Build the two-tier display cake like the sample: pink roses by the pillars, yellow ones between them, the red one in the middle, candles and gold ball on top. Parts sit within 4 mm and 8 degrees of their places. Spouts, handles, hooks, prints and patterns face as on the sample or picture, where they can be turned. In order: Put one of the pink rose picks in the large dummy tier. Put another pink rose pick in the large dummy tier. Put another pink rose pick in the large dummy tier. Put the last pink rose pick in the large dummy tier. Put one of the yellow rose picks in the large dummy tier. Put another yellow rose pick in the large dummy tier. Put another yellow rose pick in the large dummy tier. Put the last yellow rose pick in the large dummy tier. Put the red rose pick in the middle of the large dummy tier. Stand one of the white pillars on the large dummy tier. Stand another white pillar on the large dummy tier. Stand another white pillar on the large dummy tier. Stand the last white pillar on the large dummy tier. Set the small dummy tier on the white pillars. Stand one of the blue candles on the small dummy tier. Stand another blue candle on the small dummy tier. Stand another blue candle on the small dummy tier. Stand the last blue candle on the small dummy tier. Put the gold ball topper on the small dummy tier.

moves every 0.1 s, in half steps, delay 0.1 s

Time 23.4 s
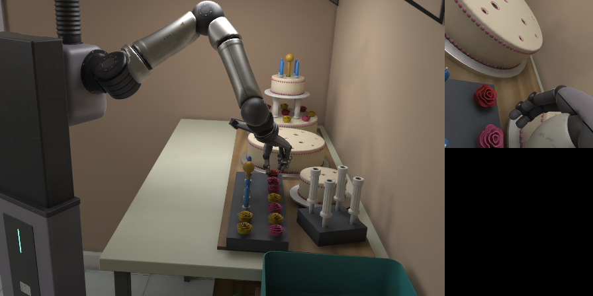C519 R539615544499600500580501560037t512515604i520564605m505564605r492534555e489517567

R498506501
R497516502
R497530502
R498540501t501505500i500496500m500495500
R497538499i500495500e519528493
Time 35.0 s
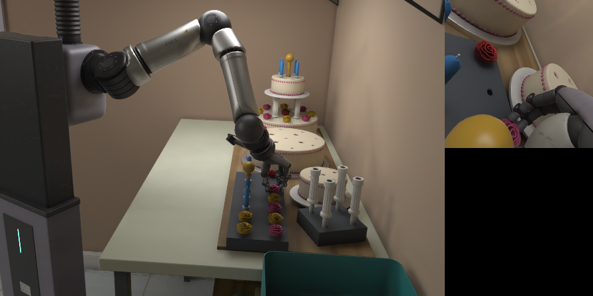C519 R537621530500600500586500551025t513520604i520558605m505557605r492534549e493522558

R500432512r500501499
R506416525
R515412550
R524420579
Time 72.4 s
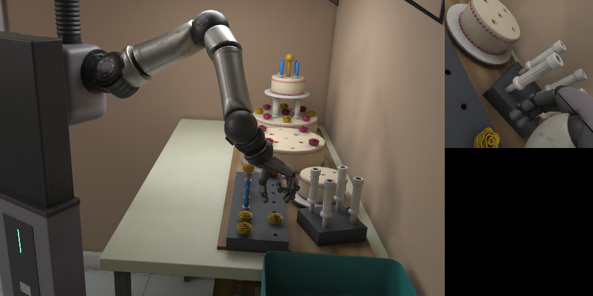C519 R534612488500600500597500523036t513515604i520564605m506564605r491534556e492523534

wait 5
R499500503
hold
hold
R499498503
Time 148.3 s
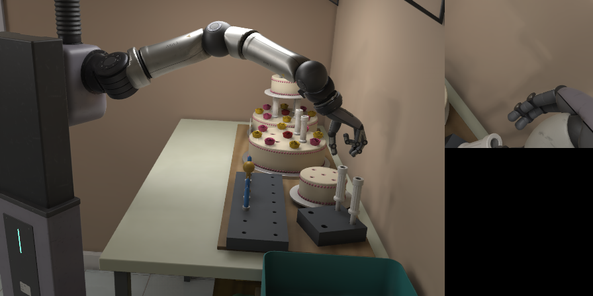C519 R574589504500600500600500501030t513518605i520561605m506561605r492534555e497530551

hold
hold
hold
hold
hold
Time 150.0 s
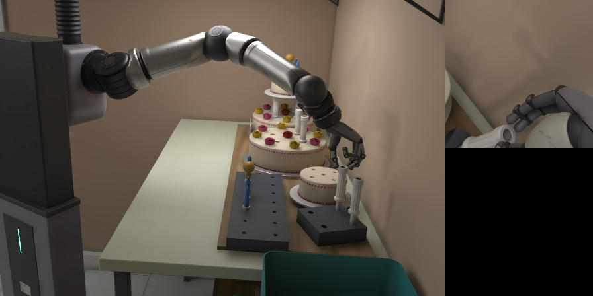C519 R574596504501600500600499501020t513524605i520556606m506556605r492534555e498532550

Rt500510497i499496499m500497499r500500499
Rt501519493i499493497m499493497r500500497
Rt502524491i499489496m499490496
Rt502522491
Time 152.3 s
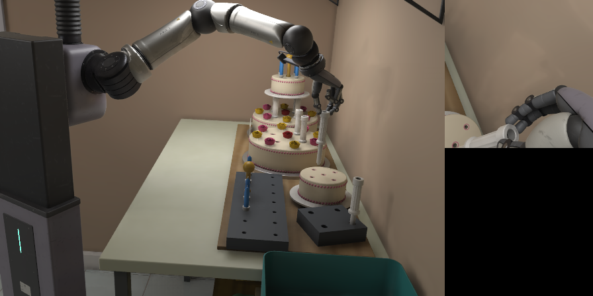C519 R565569540500600500593500536016t513526604i520554605m505556605r492536547e484515574

R459484640500460500500e451484562
R459486640500458500500e454490558
R459488640500458500500e454494555
R459490640500460500500e457496551
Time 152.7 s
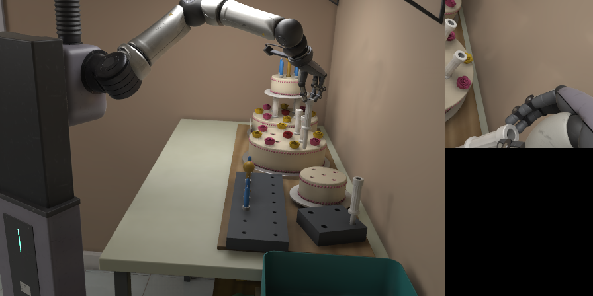C519 R559567563500600500583500556016t513526604i520554605m505556605r492536547e476512584

R459490640501460502500e458500546
R459492640501460502500e461502544
R459494640501460502500e464506540
R460498639500460500500e467508538
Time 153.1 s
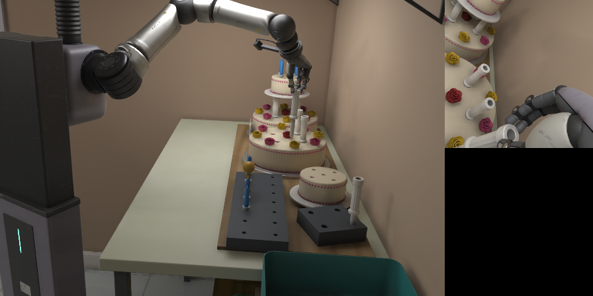C519 R553566586500600500568500574016t513526604i520554605m505556605r492536547e469513592

R460502639500460500500e472512534
R461510629500462500500e477516531
R466518614500466500500e484520527
R475526587502474499500
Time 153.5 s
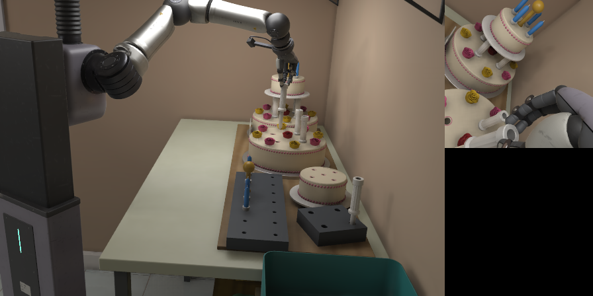C519 R547567608500600499550501587016t513526604i520554605m505556605r492536547e465515598

R483532556502484499500
R489530528
R493518511500496500500
hold
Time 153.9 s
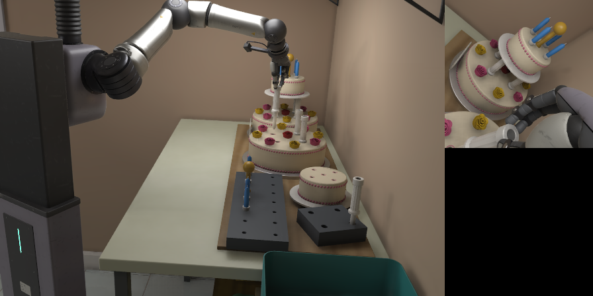C519 R545572617500600500542500591016t513526604i520554605m505556605r492536547e465517600

hold
hold
hold
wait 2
R498498497
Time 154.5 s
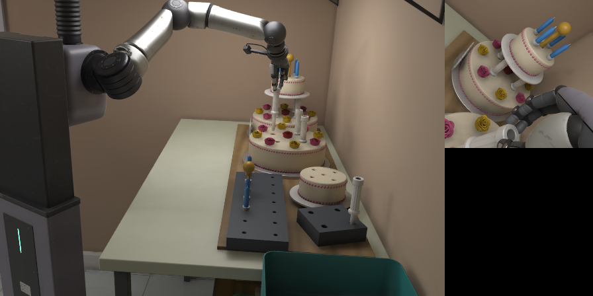C519 R544572618500600500541500591016t513526604i520554605m505556605r492536547e465517600

hold
hold
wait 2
R497504499
R497512499
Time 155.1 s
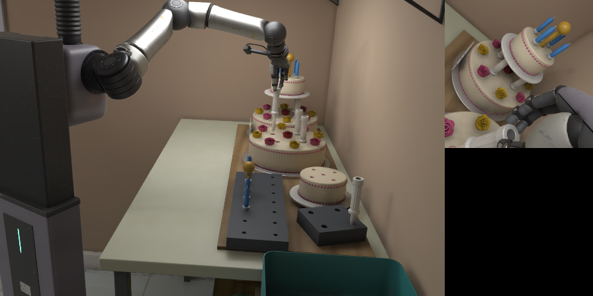C519 R545572617500600500541500591016t513526604i520554605m505556605r492536547e465517600

R496518500
R496518500
R496516500
R497514499
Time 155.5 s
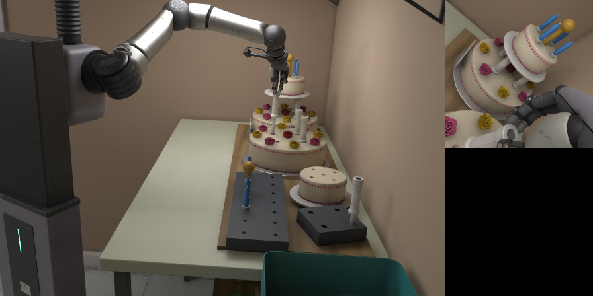C519 R544576618500600500541500591016t513526604i520554605m505556605r492536547e465518600

hold
hold
hold
hold
R497506499t504531485i497484493m499484492
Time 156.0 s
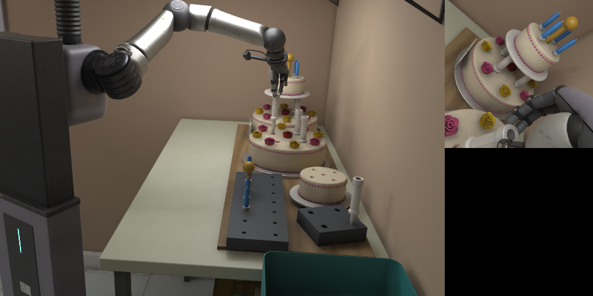C519 R544577617500600500541500591016t513526604i520554605m505556605r492536547e465518600

R496512498t505536480i497481492m499481490
R496518498t506537479i497480491m500480490
R497522499
Rt504536480
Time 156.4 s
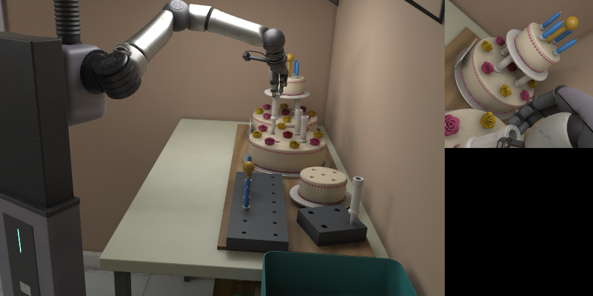C519 R544578617501600500541500591016t515526604i515554605m506554604r492536547e465518600

R498520501t502538479i502480492m498482492
hold
hold
Rt502536480i500479492m503482491
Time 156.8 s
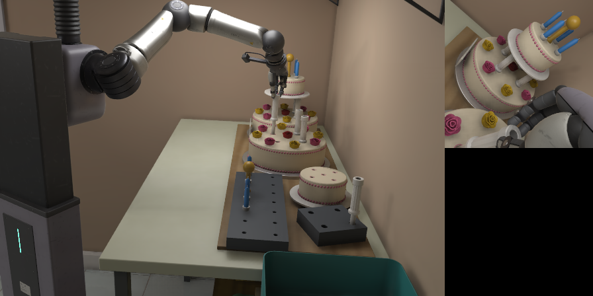C519 R544578617501600500541500591013t515528604i517554605m500553604r492536547e465519600

hold
R500520500e503512508
R500532500t500535480i504478491m505482491
R500546500
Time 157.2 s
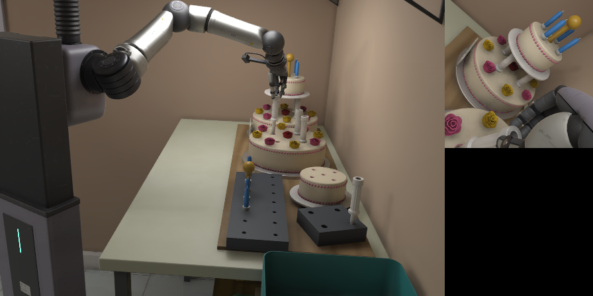C519 R544579617501600500541500591014t516528604i513554605m501553604r492536547e466519601

R500560500
R500566500t498537479i503479491m499483492
R500562500
R500556500i500483493
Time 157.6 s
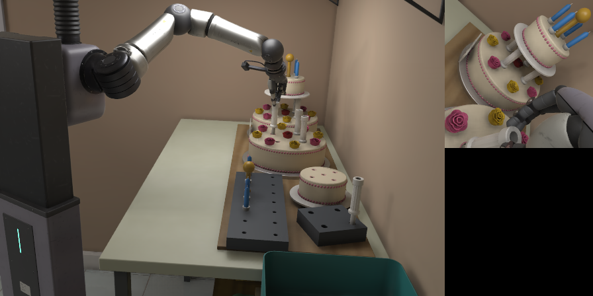C519 R544586617501600500541500591012t503527603i521547603m508556604r492536547e467522602

R500546500t513536481i497492497m496479491
R502538499t517536481i497491496m496480491
hold
hold
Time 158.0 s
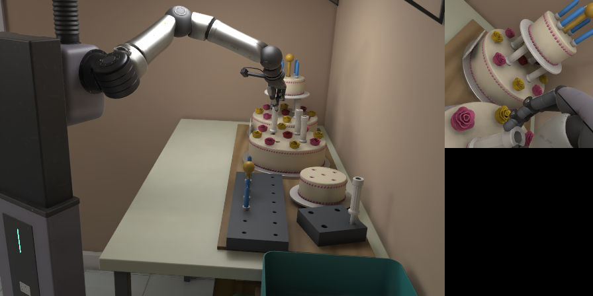C519 R544590617501600500541499591009t499529601i521544602m510556604r492536547e468523602

hold
R503518498
R504514500
R504510500e500508504
R504506500
R503502498
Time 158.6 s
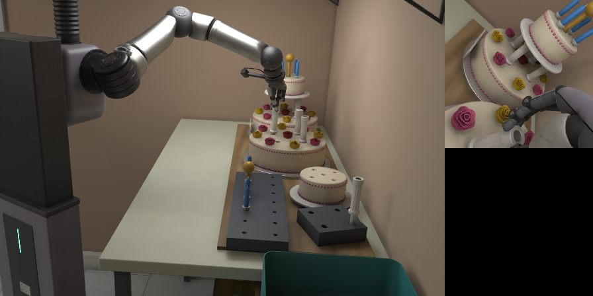C519 R544590617501600500541499591008t499530601i521544602m511557604r492536547e468523602

R502500499
hold
R500500500
hold
hold
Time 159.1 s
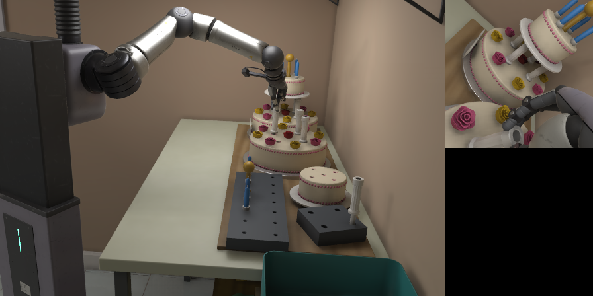C519 R544590617500600500541500591009t500530601i521544602m511557604r492536547e467523602

R500500500t513527489i497493497m494483494
R502498499t504510498i499498499m498494499
R503498498t500499500i500501500m501500500
R505498497t500499500i501501500m502502500
R506498498t501498500i501502500m501503500
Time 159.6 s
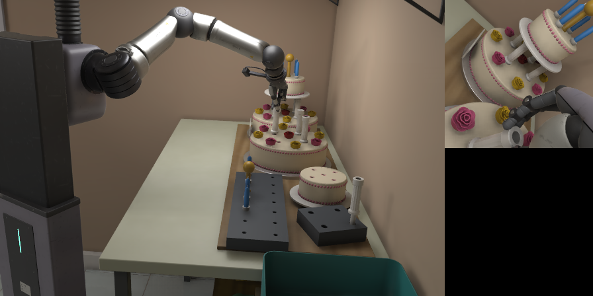C519 R545589617500600500541500591013t499527602i522547603m511558605r492536547e468523602

R504494500t501497500i501503500m501504500
R502486499t507491501i500510501m498506500r500499504
R500478500t514502502i498502502m494495500r500498509
R497476499t512504502i497505502m494495500
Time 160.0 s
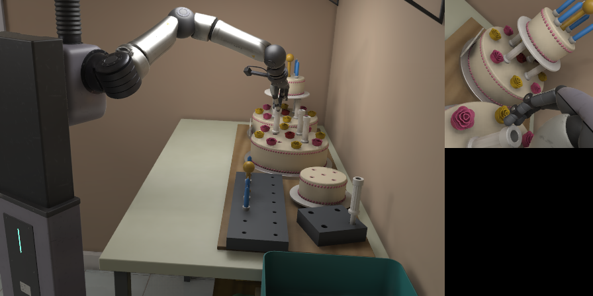C519 R546588617500600499541501591024t506522603i522554604m509562605r492534551e468523601

R497482499t507505501i498503501
R497488499t502504500m499495500
Rt501504500m500495500
Rm500495500
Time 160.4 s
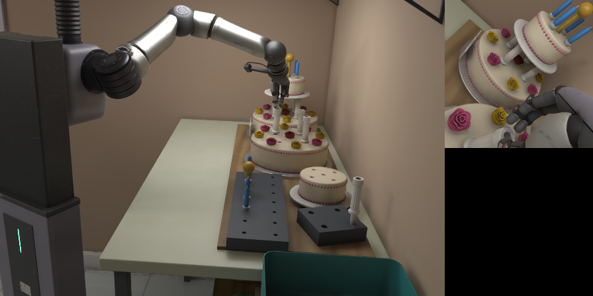C519 R546586617500600500541500591015t512528604i520556605m505555605r492534555e468522601

Rt500503500m500495500
Rt500502500m500495500
Rm500495500
R497500499t501512495i499492498m500494497r500500499
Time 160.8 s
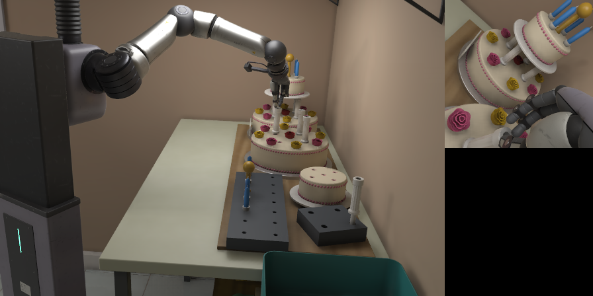C519 R546586617500600500541500591009t513531604i520557605m505549605r492534556e468522601

R497502499t500501500i500496500m500498500r499500500
R496508500i500496500r500500501
R496514500i501498501r500500501
R493518500i500496500
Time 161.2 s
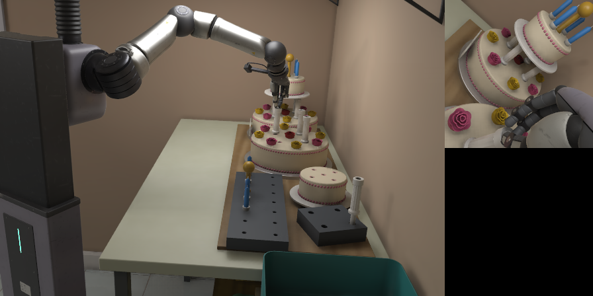C519 R546587617500600500541500591003t513533604i520551605m505546605r491534556e468522601

R493522500t500501500i500497500m500499500
R494528499t502514494i498493497m500492496r500500498
R498532501t504524488i498488495m499487493e504516507
Rt504520490i498489495m499490494r500500497
